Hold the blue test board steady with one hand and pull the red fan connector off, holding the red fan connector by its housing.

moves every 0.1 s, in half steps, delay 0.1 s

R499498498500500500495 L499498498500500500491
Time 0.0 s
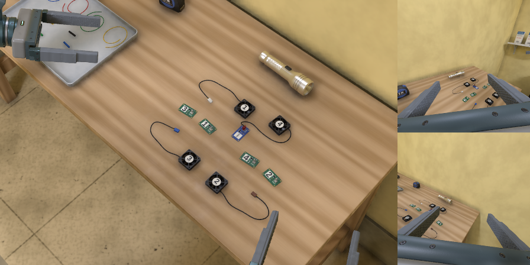C559 R537735341534529589594492467128e489792256 L432743457597522503509474404128e317791427

R495504511500496500500 L509502496501504502500
R492512530497490499487 L525510490504508502481
R487526562494480499500 L549524483508516504500
R482540593490470500490 L575538475509524506480
R478552615488464501500 L593548472511530509500
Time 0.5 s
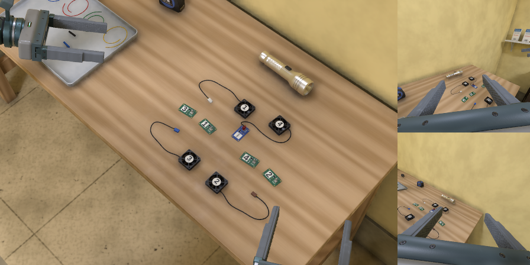C559 R536739350525532591597491476103e491792259 L439747455597524497503477403080e321791429

R474558627488460501490e528492568 L604554467514532510480
R471560630488458501500e527492578 L605556466514534510500
R469562631487458499489e529488584 L606558463514534510480
R469564628487458499500e529484587 L603560463514534510500
R469566628487456499490e528480593 L603562463515534511480
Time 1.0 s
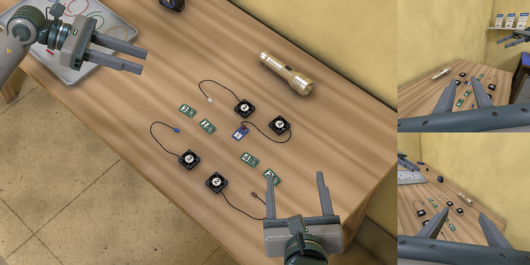C559 R531752376498540591599491506082e497790274 L461759448592532477481486403040e338789435

R468566626487456499500e526478597 L601564464515534511500
R467568625487456499490e525474602 L601564464515534511480
R468570622487458499500e521470604 L599566463515534511500
R467572620487458499500e517466610 L596568463515534511500
R466576616487458499500e514460612 L593570462515534511500
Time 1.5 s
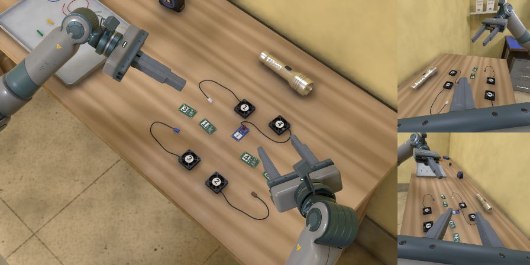C559 R526766402471548583593493537062e502784294 L482772440581542459458493409000e358785438

R464580613487458499500e510456617 L592572461514534510500
R464584605487460499500 L585574461516532509500
R463584598487462499500 L579576463516532509500
R464580581489464498500 L564572466514528510500
R467574564490470500500 L552566469511524509500
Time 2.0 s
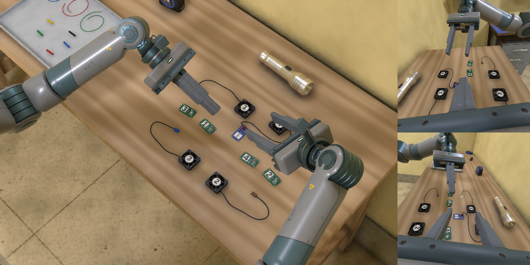C559 R520784424448554566578498563062e504775316 L499788432567551446438499422000e379779437

R472560544492476498500 L533554474509518506500
R478546528494484499500 L522540480508514504500
R485530513496490498500 L512524489
hold
L501504497
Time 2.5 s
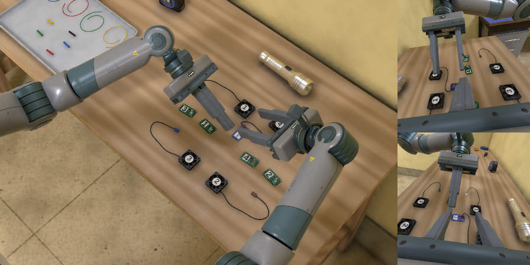C559 R516793431441557557569500572062e504769326 L504797429560556442431500428000e387776436

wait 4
R499496498
L496496498
hold
hold
hold
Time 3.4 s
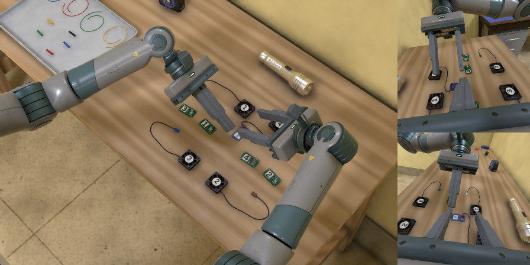C559 R516793431441557557569500572062e504769326 L504797428560556443431500428000e386776436

R497498499500500500460
R494500502500500500460 L501500497
R489504505500500500461 L502502496
R486508507 L505506494
R484512509 L507510495e516502489
R484514511 L508512494
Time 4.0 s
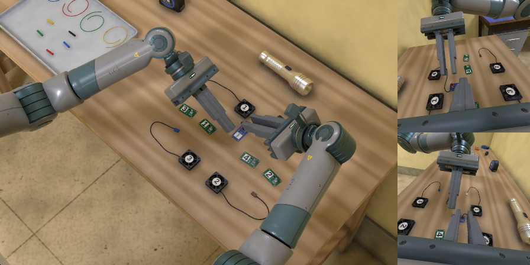C559 R514794432441557557569500572018e503770327 L505797428560556443431500428000e387776435

R484516511 L509512492
R485516510 L509510492
R487516506 L507510493
R491512504502498499500 L505508494
R492512503 L504506495
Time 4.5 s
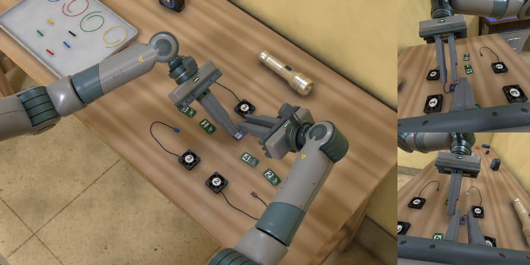C559 R512798434441557557569500572018e501771328 L507800427560556443431500428000e389777433

R494508502
R496506501
hold
hold
hold
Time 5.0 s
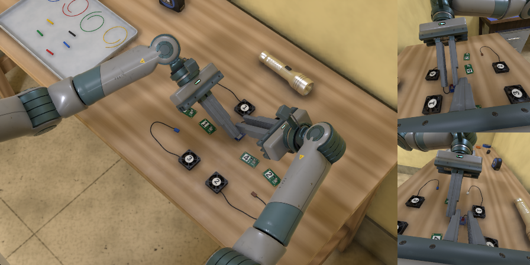C559 R511800435440557557569500573018e501771328 L507801426560556443431500428000e389777433

R497498499500500500482
hold
hold
R499496498
L500498500
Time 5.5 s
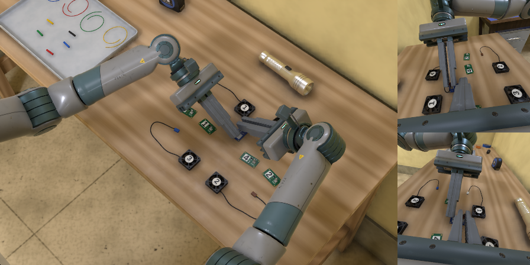C559 R511800435440557556569500573007e501771328 L507801426560556443431500428000e389777433

L502502503
L506508508500498500500
L505512507
L502516503
L500516500
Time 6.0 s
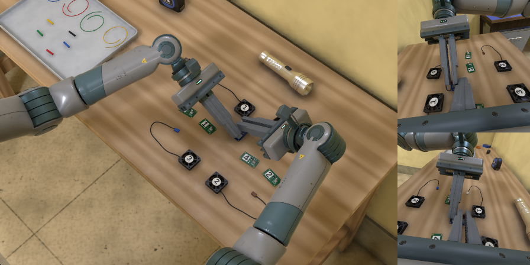C559 R511800435440557556569500573007e501771328 L508803428560556443431500427000e390777432

L496518498
L496524498
L493528497
L494530499
hold
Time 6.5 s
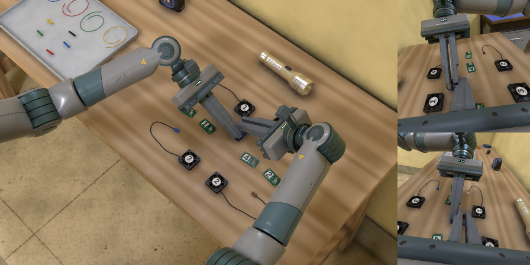C559 R511799434440557557569500573007e501771328 L508803428562554443431501427000e390777432

hold
hold
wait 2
R501500502 L495530496
hold
hold
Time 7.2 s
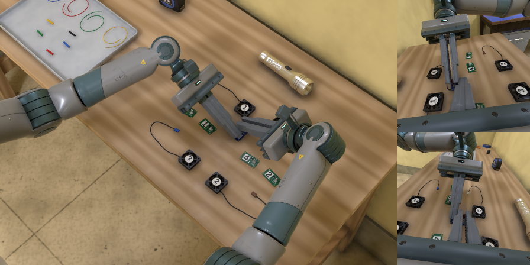C559 R511800435440557557569500573007e501771329 L508803428562553442431501427000e390778432

R500500500
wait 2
R502502499 L495536496
L495540496
R502502499
R502502499 L495542496
hold
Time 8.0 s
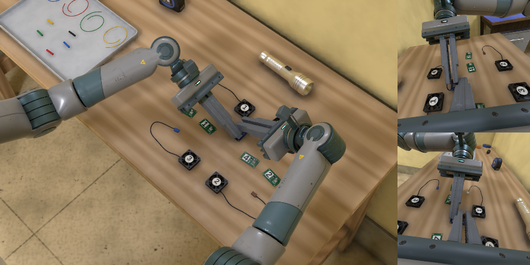C559 R511800434440557557569500573007e501771329 L509803428562553442431502427000e390778432

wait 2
R501500502
R502502503
hold
R501504502
R501504502
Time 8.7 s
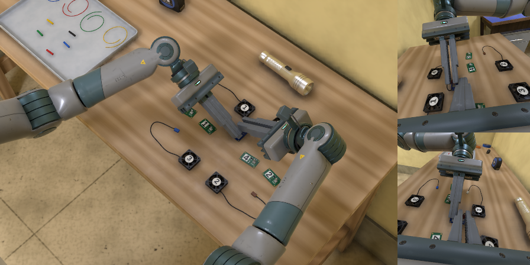C559 R512800435440557557569500573007e501770329 L509803428563552442431501427000e390778432

R500506500
hold
hold
hold
R501506502
hold
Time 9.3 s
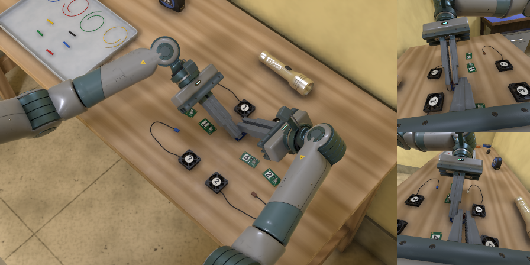C559 R512801435440557557569500573007e501770329 L509803428563552442431502427000e390778432

R501508502
hold
hold
hold
hold
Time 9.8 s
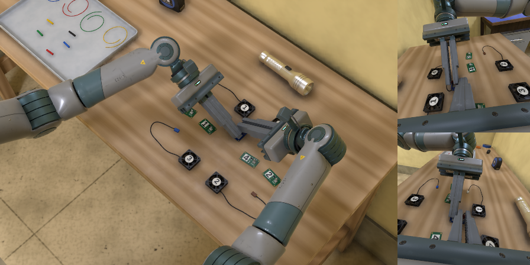C559 R512801435440557557569499573007e501770329 L509803428563552442432502427000e390778432

hold
hold
R502508499
R502508499499500498500
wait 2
R500508500497498499500
hold
R500510500498498501500
R500510500501500502500
R500512500
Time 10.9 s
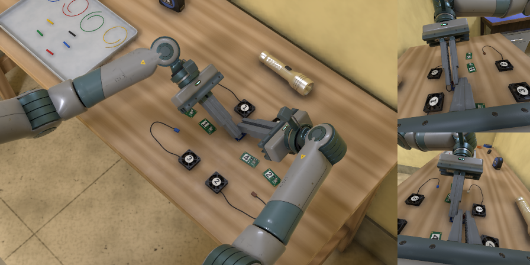C559 R512801435439556556568500573007e501770330 L509803428563552442432502427000e390778432

hold
R500512500498500501500
R500514500498500501500
hold
R498514501501500502500
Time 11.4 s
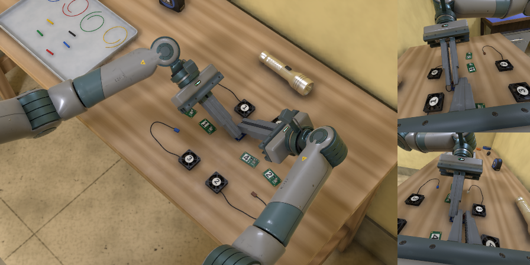C559 R512802435439555557568500573007e501770330 L509803428563552442432502427000e390778432

hold
R498512501501500502500
hold
R498514501499500503500
hold
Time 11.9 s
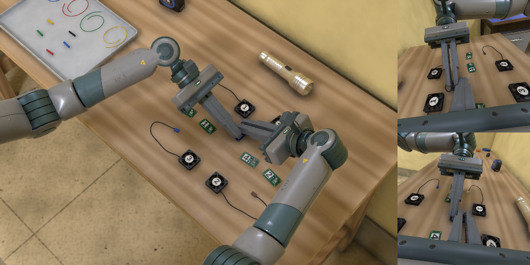C559 R512802435438553558568500573007e501770330 L509803428563552442432502427000e390778432

R498514501499500503500
hold
R498514501501500502500
R501502502500500500500 L501502502500500500500
hold
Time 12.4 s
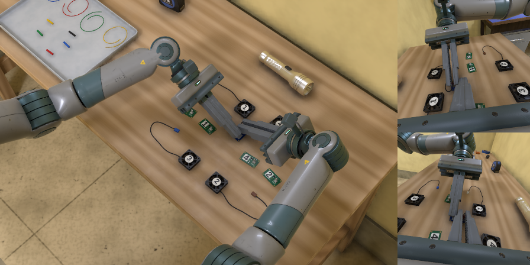C559 R512802435437551559568500573007e501770330 L509803428563552442432502427000e390778432

hold
hold
hold
L498510497
L495516496
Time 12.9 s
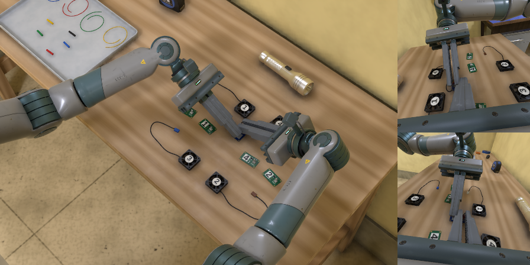C559 R512802435436551558568501574007e501770330 L509803428563552442432502427000e390778432

L495524496
L493530497
L493534497
L493538497
R500500500
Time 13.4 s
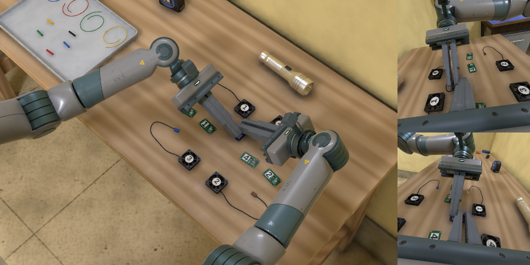C559 R512802435437551558568500573007e501770330 L509803428564550442432503427000e389778431

R500498500
R500494500
R500492500
R500488500
R500482500
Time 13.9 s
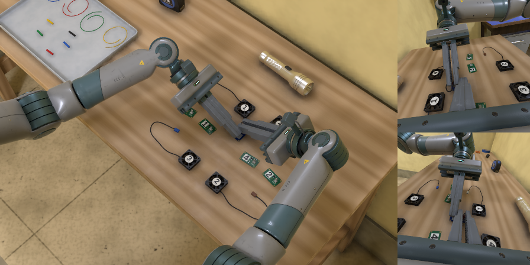C559 R512802435437552558568500573007e501771329 L509803428565549441432503427000e389779431

R500478500
R500474500
R501472502
R501470502
R501470502
